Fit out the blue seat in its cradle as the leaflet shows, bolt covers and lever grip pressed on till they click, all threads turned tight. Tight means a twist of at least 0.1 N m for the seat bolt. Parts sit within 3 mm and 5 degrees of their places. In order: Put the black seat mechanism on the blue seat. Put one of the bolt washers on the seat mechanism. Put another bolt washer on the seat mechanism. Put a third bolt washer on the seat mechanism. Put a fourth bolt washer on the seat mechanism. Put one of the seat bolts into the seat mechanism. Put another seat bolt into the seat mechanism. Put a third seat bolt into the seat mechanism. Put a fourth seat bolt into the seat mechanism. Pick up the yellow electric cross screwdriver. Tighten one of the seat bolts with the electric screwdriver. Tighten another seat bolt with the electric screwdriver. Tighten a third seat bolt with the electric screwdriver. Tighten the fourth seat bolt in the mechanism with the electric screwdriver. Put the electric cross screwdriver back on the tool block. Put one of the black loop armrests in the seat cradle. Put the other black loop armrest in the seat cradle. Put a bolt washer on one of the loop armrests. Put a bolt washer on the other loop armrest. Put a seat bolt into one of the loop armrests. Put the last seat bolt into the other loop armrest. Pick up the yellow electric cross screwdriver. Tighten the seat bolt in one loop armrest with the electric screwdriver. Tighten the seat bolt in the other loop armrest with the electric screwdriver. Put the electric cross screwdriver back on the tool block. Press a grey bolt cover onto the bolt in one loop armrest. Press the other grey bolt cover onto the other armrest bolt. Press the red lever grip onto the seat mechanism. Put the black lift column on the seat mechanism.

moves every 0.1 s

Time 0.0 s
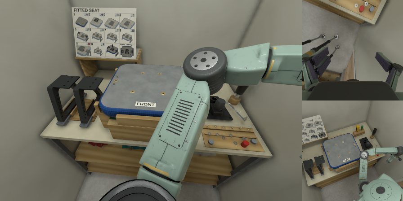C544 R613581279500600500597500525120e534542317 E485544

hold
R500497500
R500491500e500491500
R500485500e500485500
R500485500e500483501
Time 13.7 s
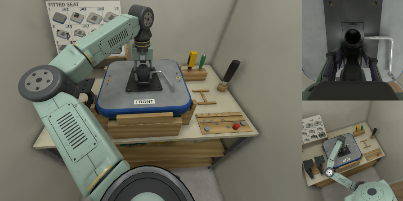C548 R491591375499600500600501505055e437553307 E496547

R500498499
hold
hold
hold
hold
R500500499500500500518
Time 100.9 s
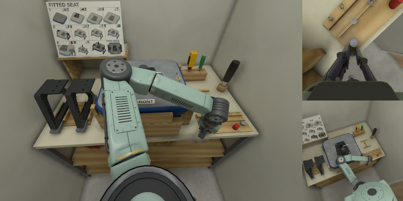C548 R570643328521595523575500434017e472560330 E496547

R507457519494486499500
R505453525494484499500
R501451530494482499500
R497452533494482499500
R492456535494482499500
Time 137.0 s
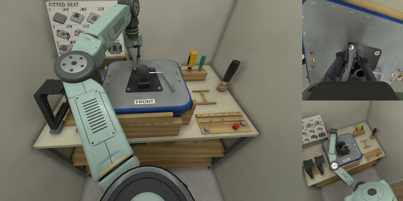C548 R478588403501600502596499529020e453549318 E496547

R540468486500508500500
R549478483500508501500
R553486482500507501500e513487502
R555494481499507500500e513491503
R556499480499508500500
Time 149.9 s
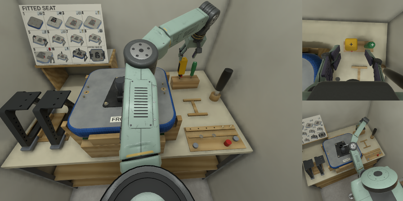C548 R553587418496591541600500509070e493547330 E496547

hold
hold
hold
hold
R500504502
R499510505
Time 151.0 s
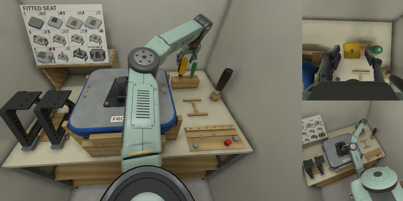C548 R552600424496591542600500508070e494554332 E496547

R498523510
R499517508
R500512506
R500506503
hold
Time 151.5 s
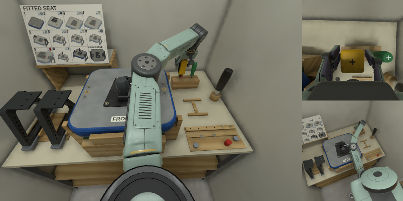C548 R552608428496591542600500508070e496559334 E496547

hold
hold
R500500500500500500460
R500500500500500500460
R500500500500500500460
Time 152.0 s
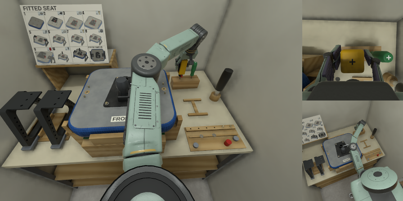C548 R552608428496591542600500508060e495559334 E496547

R500500500500500500460
R500500500500500500460
R500500500500500500460
R500500500500500500490
R500500500500500500490
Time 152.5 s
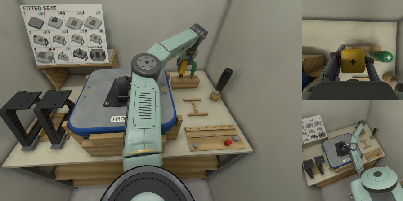C548 R552608428496591542600500508042e495559334 E496547

R500500500500500500490
hold
hold
hold
hold
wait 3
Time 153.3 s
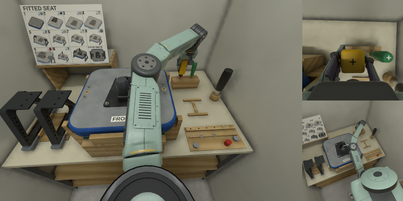C548 R552608428496591542600500508041e495559334 E496547

R500494499
R500487499
R500475500
R500467500
R500462499
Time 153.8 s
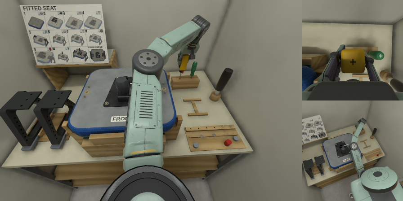C548 R552598428496591542600500508041e497555333 E496547

R499462499
R495458497
R489455493
R481454488
R474454484
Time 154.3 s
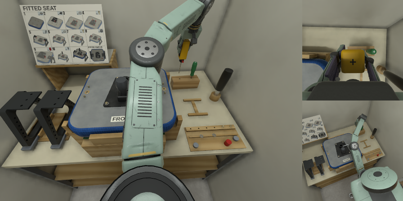C548 R546577424496590543600500508041e497546329 E496547

R469457481500501500500e469482490
R466460479e466487490
R463464477e463492491
R461467476e463494490
R458470475499500500500
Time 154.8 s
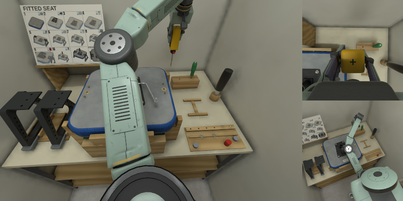C548 R528558413497590543600500507041e479539324 E496547

R456474474
R456478473499501500500
R454482472
R454487471
R453491471
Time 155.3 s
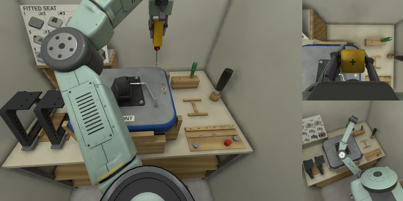C548 R505549399497590543600500506041e458535313 E496547

R452495471
R452499471
R456503473499501500500
R461506476
R472506483
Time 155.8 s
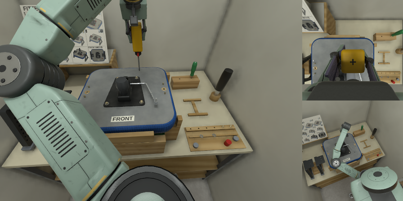C548 R484549386497590542600500505041e438538299 E496547

R482504489
R492502495
hold
hold
hold
R501504499
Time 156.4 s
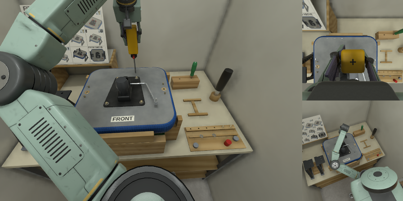C548 R480550384497591542600500505041e435539296 E496547

R501509498500500499500e495509500
R501512498
R501512498
R501511499
R500509499
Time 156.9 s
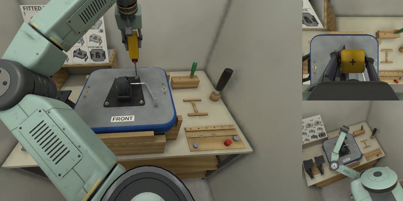C548 R481556384498591542600500505041e432543296 E496547

R500506500
hold
R500507501
hold
hold
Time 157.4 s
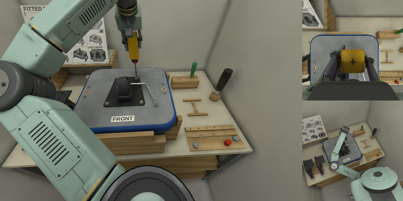C548 R481556384498590543600500505041e432543296 E496547

hold
R500507501
hold
R500507501
hold
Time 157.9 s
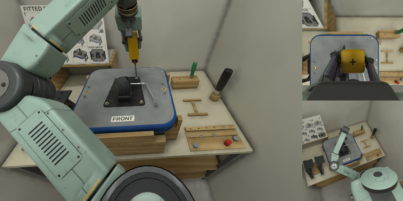C548 R481556384498590543600500505041e432543295 E496547

hold
R500507501
hold
R500507501
hold
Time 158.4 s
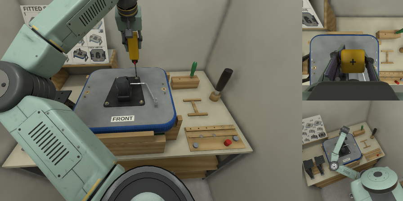C548 R481557384498590543600500505041e432544295 E496547

R500507501
hold
hold
hold
R500506501
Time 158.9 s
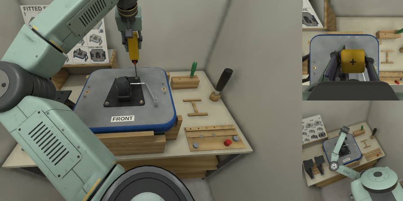C548 R481557384498590543600500505041e432544295 E496547

hold
hold
hold
hold
R500506501
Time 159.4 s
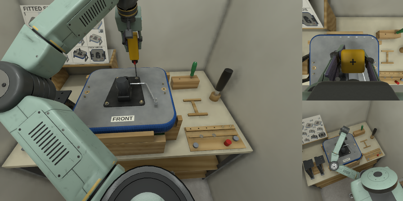C548 R481557384498590543600500505041e432544295 E496547

hold
hold
hold
hold
hold
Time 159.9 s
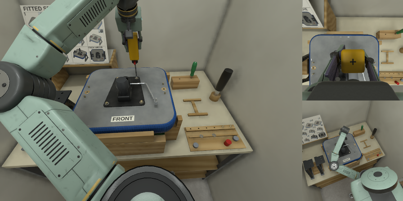C548 R481557384498590543600500506041e432544295 E496547

hold
R500506500
hold
R500506501499501500500
hold
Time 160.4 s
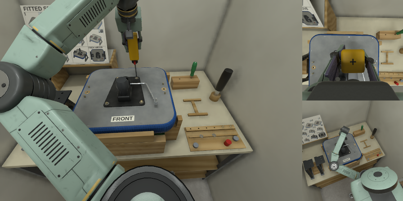C548 R481557384498590543600499507041e432544295 E496547

R501506501
hold
hold
R501503501
R501500501499501500500
R501499500499500500500
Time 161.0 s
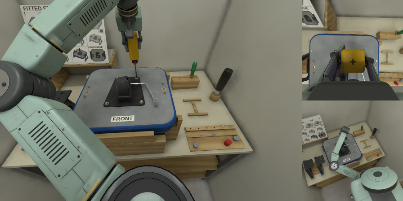C548 R481557384497590543600500508041e432543295 E496547

R500497500
R500493500500500500500
R499487500
R494479499500500500500
R485480498
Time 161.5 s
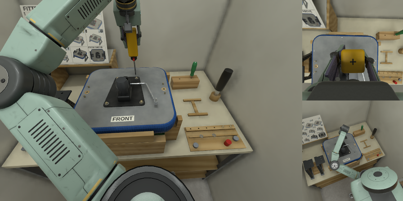C548 R480553384497591542600500508041e433541296 E496547

R469488499500501500500
R457495499500502500500
R453499499500502500500
R458501499
R470500499
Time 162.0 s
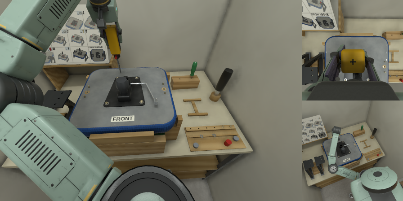C548 R459550383498591542600500505041e428543289 E496547

R481499499500501500500
R492499499
hold
R500499500
R500499500
R500500500
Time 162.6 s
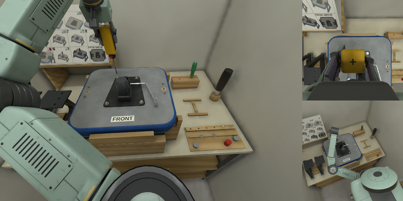C548 R456550383499591542600499504041e427544288 E496547

R501504498
R500509497501500501500
R500512497
R500512498
R501511499
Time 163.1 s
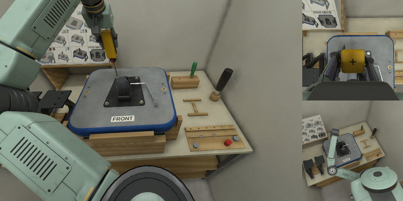C548 R456555382498590543600500504041e425547286 E496547

R500509499
R500507500
hold
hold
hold
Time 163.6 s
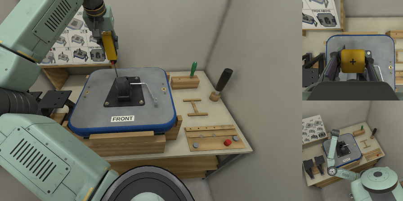C548 R456556382498590543600500504041e424548286 E496547

R499507501
hold
hold
hold
hold
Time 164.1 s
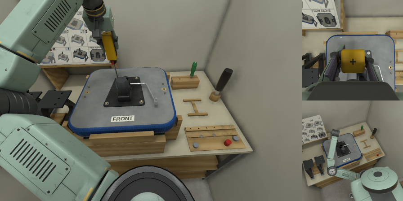C548 R456556382498590543600500504041e424548286 E496547

R499507501
hold
hold
R500507502
hold
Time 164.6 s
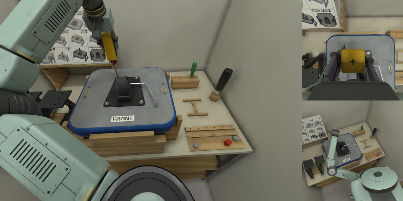C548 R456556382498590543600500504041e424548286 E496547

hold
R499507501
R499507501
hold
hold
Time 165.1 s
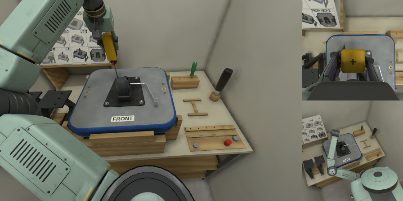C548 R456557382498590543600500504041e424548286 E496547

hold
hold
hold
hold
hold
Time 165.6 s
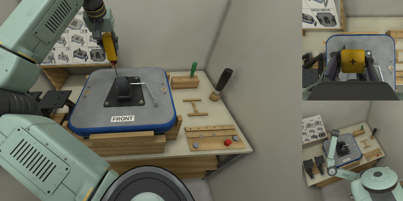C548 R456557382498590543600500504041e424548286 E496547

hold
hold
hold
hold
hold
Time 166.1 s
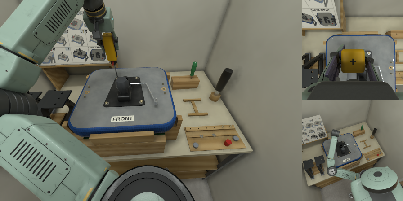C548 R456557382498590543600500505041e423548286 E496547

R499506501
hold
hold
R500506501
hold
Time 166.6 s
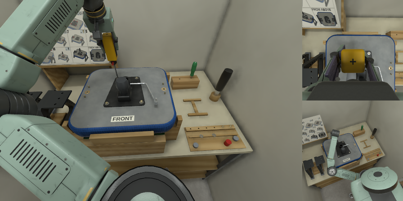C548 R456557382498590543600500506041e423548286 E496547

hold
hold
R500503501499502500500
R500500501499501500500
R500499501499500500500
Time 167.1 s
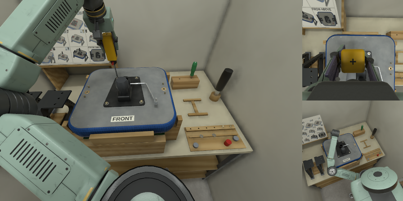C548 R456557382497590543600500507041e424548286 E496547

R500497500500499500500
R500492500
R500485498
R500481487
R498483475
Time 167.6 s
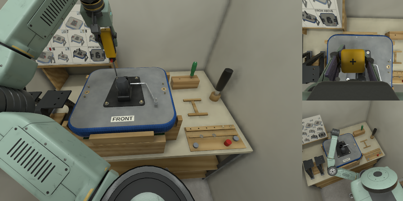C548 R456552379497590543600500508041e424545285 E496547

R496488459500501500500e487502474
R496495448
R495499442499501500500
R495500441499501500500e484500448
R495500443499501500500e488498447
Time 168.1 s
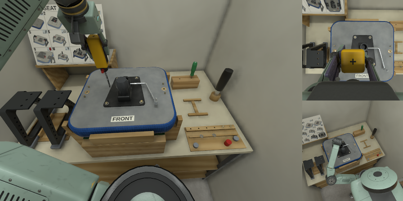C548 R454550355497590544600500506041e416547266 E496547

R496500450499501500500e491503456
R497501464e494507473
R498501477e496505483
R499500489
hold
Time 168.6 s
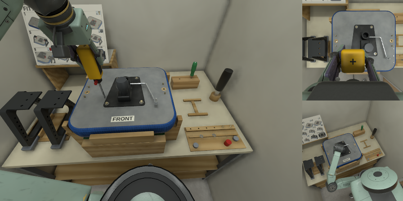C548 R452550339498590543600500505041e413549252 E496547

hold
hold
R501504498e500500494
R501509497e499500488
R500512496e499501486
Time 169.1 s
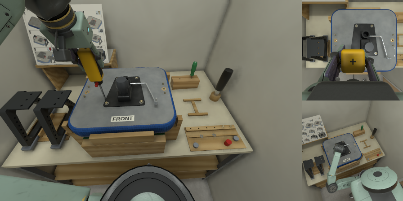C548 R452552338498590543600500505041e413549250 E496547

R500512498e499501487
R500512499e499502491
R501509500
R500507500
hold
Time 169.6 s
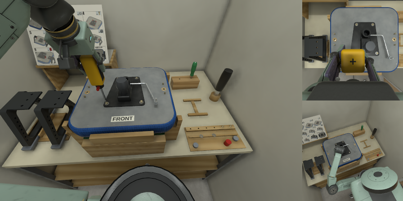C548 R452556338497590544600500505041e413549247 E496547

hold
hold
hold
R500507501
hold
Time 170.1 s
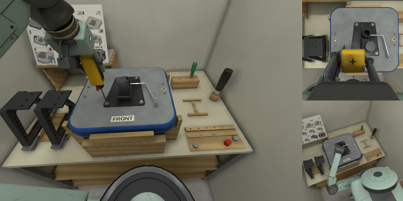C548 R452556338497590543600500505041e413549247 E496547

hold
hold
R500507501
hold
hold
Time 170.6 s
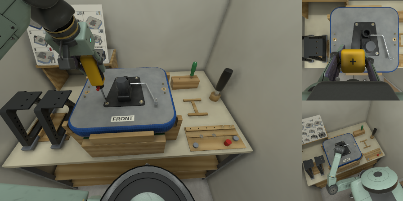C548 R452556338497590544600500505041e413549247 E496547

R499507501
hold
R499507500
R500507500
hold
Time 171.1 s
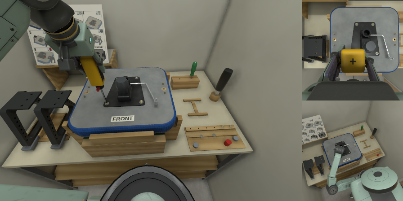C548 R452557338497590544600500505041e413550246 E496547

hold
hold
hold
R500506501
hold
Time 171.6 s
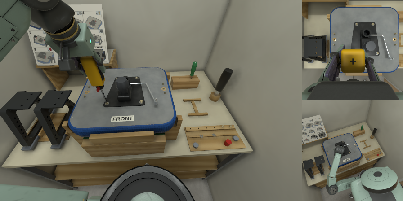C548 R452557338497590544600500505041e413550246 E496547

hold
hold
R499506500
hold
hold
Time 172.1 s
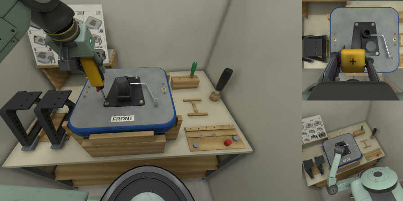C548 R452557338498590544600500505041e413550246 E496547

hold
R500506501499501500500
hold
hold
hold
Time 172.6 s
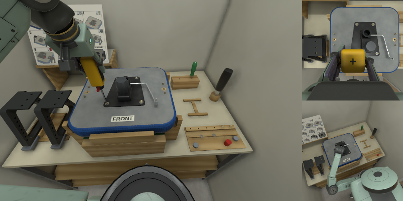C548 R452557338498590544600500506041e413550246 E496547

hold
hold
hold
hold
R501503501499502500500
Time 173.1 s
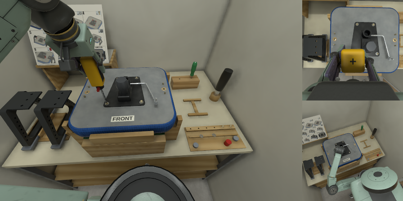C548 R452557338497590544600500507041e413550246 E496547

R501501501
R501499501499501500500
R500498500499500500500
R500492500
R501486498
